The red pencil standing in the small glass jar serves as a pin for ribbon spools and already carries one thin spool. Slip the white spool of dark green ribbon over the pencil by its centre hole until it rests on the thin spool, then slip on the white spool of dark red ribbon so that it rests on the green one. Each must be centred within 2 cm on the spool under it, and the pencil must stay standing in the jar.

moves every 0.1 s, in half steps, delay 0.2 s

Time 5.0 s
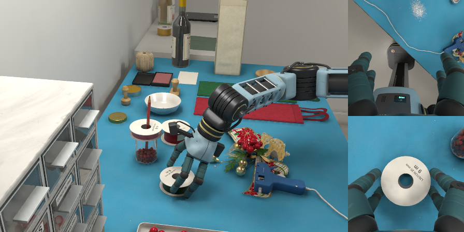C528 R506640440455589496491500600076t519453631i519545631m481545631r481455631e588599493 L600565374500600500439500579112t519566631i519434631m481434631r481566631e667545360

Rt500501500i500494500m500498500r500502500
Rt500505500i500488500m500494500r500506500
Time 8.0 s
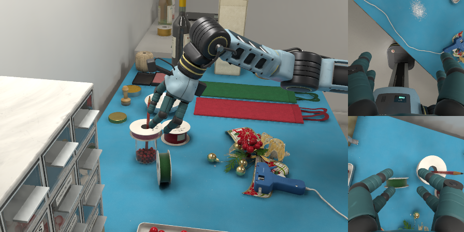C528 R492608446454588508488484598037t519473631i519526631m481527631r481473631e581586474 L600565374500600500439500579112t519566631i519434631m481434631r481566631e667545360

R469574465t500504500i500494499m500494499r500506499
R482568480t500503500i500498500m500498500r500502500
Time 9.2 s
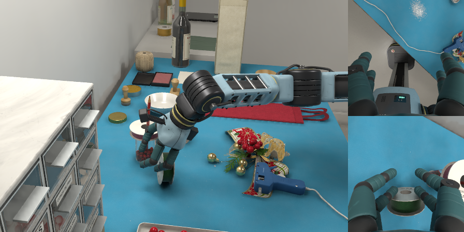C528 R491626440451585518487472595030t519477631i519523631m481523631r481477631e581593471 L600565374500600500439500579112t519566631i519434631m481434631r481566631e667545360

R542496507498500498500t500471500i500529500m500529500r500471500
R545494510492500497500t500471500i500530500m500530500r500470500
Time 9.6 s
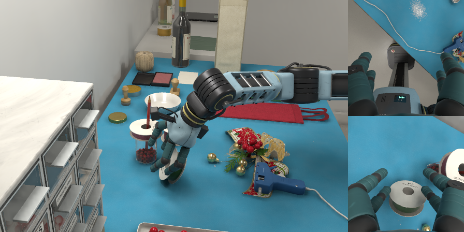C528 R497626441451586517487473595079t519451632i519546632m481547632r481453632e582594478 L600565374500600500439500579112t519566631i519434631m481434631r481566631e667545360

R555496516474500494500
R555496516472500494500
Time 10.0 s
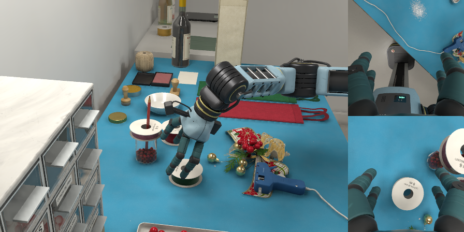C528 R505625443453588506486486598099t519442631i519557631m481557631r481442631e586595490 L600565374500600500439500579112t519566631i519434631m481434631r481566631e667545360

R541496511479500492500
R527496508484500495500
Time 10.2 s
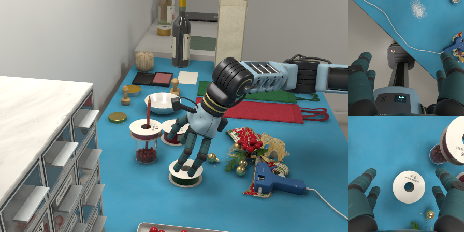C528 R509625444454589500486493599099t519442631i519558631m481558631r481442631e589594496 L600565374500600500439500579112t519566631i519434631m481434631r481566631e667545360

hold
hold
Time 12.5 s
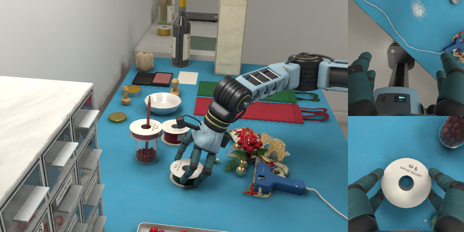C528 R512641448458590494486500599075t519455632i519546631m481540632r481460631e593595502 L600565374500600500439500579112t519566631i519434631m481434631r481566631e667545360

hold
Rt500511499i500484499m500489498r500511499
Ri500485499m500489499
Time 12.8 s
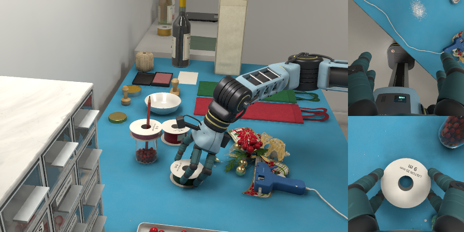C528 R512641448458590494486500599071t519456631i519543631m481538631r481462631e593595502 L600565374500600500439500579112t519566631i519434631m481434631r481566631e667545360

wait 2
R502482500
R502464500
R500436504
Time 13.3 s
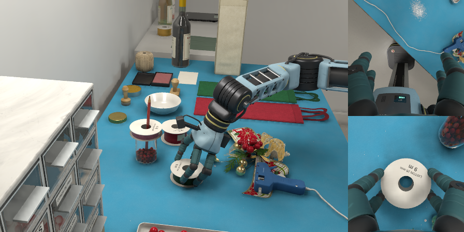C528 R512641448458590494486500599071t519456631i519543631m481538631r481462631e593595502 L600565374500600500439500579112t519566631i519434631m481434631r481566631e667545360

R495412508502502500500
R489390513502506500500
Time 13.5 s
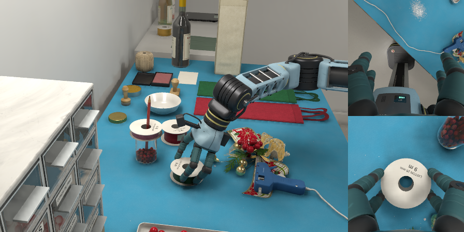C528 R512638448458590494486500599071t519456631i519543631m481538631r481462631e592594502 L600565374500600500439500579112t519566631i519434631m481434631r481566631e667545360

R483378517500508502500
R476372522500510502500
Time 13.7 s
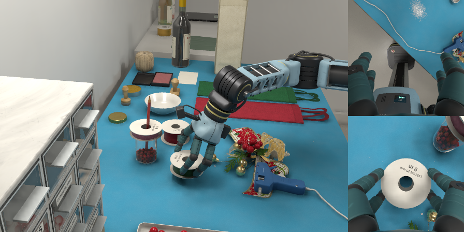C528 R511630449458590494486500599071t519456631i519543631m481538631r481462631e592593501 L600565374500600500439500579112t519566631i519434631m481434631r481566631e667545360

R472374528500512504500
R465378535500514504500
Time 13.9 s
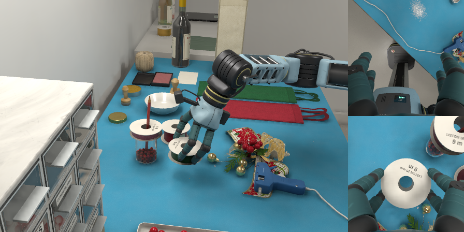C528 R509620450457590495488500599071t519456631i519543631m481538631r481462631e590592498 L600565374500600500439500579112t519566631i519434631m481434631r481566631e667545360

R458384545502514504500
R445394554502514504500
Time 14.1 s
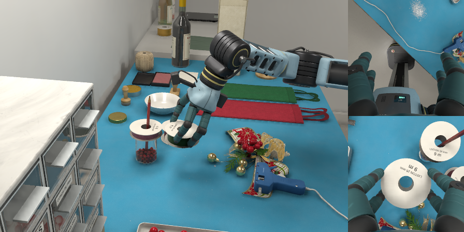C528 R506610453457590496492500600071t519456631i519543631m481538631r481462631e588590494 L600565374500600500439500579112t519566631i519434631m481434631r481566631e667545360

R435412563502512506500
R430442567502512506500
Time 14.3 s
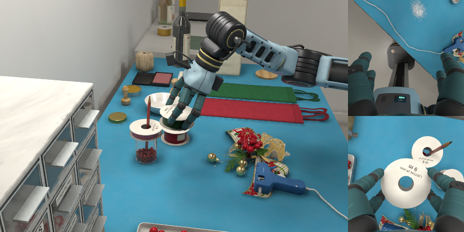C528 R502600457456590498496500600071t519456631i519543631m481538631r481462631e585586489 L600565374500600500439500579112t519566631i519434631m481434631r481566631e667545360

R432472567502510506500
R445496556
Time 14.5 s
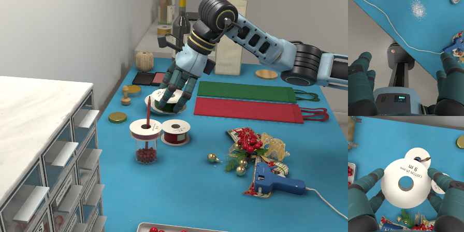C528 R497594462455589499499501600071t519456631i519543631m481538631r481462631e584581484 L600565374500600500439500579112t519566631i519434631m481434631r481566631e667545360

R461506541
R478508524
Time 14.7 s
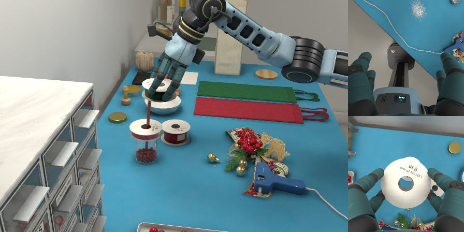C528 R491592467455589500501501600071t519456631i519543631m481538631r481462631e583577479 L600565374500600500439500579112t519566631i519434631m481434631r481566631e667545360

hold
R500500506
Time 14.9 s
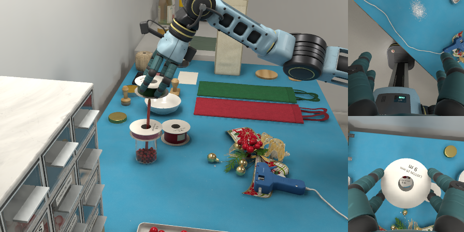C528 R488593470454589500502501600071t519456631i519543631m481538631r481462631e583575477 L600565374500600500439500579112t519566631i519434631m481434631r481566631e667545360

hold
hold
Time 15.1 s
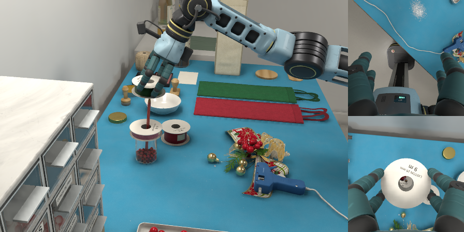C528 R487593471454589501502501600071t519456631i519543631m481538631r481462631e583575476 L600565374500600500439500579112t519566631i519434631m481434631r481566631e667545360

hold
R504514496500500498500
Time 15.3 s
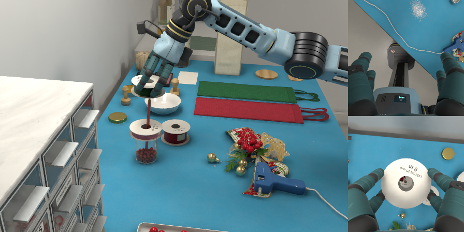C528 R486593471453588501502500600071t519456631i519543631m481538631r481462631e583575477 L600565374500600500439500579112t519566631i519434631m481434631r481566631e667545360

R503532492500500496500
R503550492500500494500
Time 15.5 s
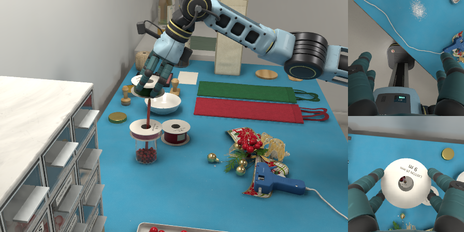C528 R486593471454589501502500600071t519456631i519543631m481538631r481462631e582575477 L600565374500600500439500579112t519566631i519434631m481434631r481566631e667545360

R501562492500500494500
R501568492500500494500
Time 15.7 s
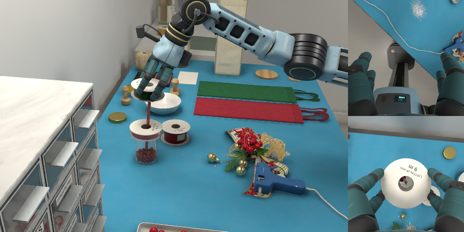C528 R486597471455589501502500600071t519456631i519543631m481538631r481462631e582577476 L600565374500600500439500579112t519566631i519434631m481434631r481566631e667545360

R501570492500500494500
R502566494
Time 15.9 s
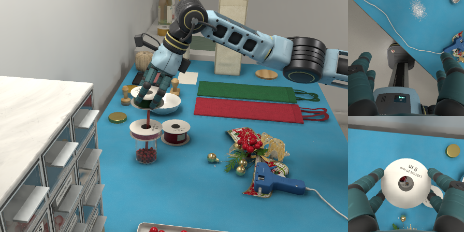C528 R486603470457590501502500600071t519456631i519543631m481538631r481462631e582579477 L600565374500600500439500579112t519566631i519434631m481434631r481566631e667545360

R504560494
R504546496
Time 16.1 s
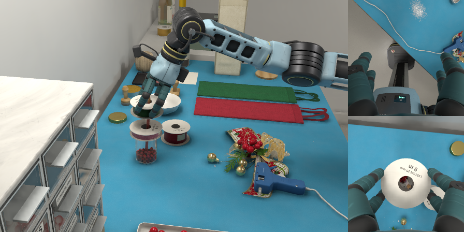C528 R486609469458591502502499600071t519456631i519543631m481538631r481462631e582582477 L600565374500600500439500579112t519566631i519434631m481434631r481566631e667545360

R504532496
R504516498
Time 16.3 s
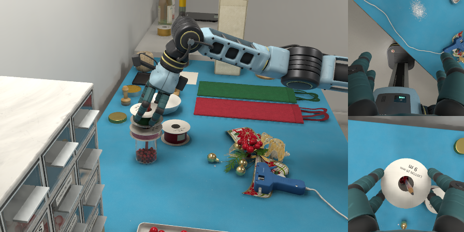C528 R486614469458591502503499600071t519456631i519543631m481538631r481462631e582584478 L600565374500600500439500579112t519566631i519434631m481434631r481566631e667545360

hold
hold
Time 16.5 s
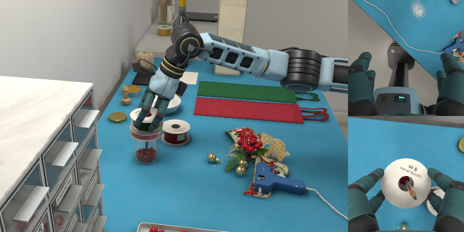C528 R485616469458591502502499600071t519456631i519543631m481538631r481462631e582586479 L600565374500600500439500579112t519566631i519434631m481434631r481566631e667545360

hold
hold
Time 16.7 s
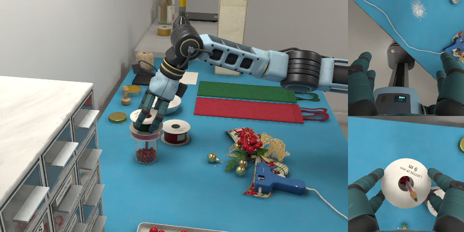C528 R485616469458591502502499600071t519456631i519544631m481538631r481462631e582586479 L600565374500600500439500579112t519566631i519434631m481434631r481566631e667545360

hold
Rt500505500i500492500m500494500r500505500
Rt500499500i500499500m500499500r500499500
Rt500498500i500502500m500502500r500498500
Rt500496500i500504500m500504500r500496500
Rt500491500i500510500m500515500r500486500
Rt500489500i500512500m500516500r500485500
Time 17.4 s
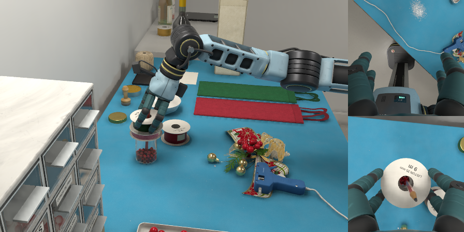C528 R485616469458591502502499600075t519454631i519545631m481539631r481460631e582586479 L600565374500600500439500579112t519566631i519434631m481434631r481566631e667545360

Rt500494500i500506500m500512500r500489500
Rt500499500m500505499
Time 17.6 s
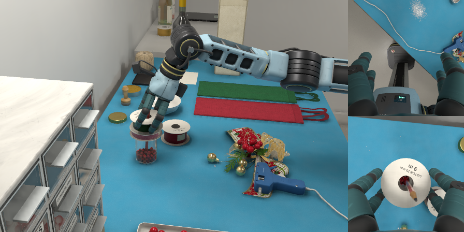C528 R485616469458591502502499600084t519449631i519550631m481546632r481454631e582586479 L600565374500600500439500579112t519566631i519434631m481434631r481566631e667545360

hold
hold
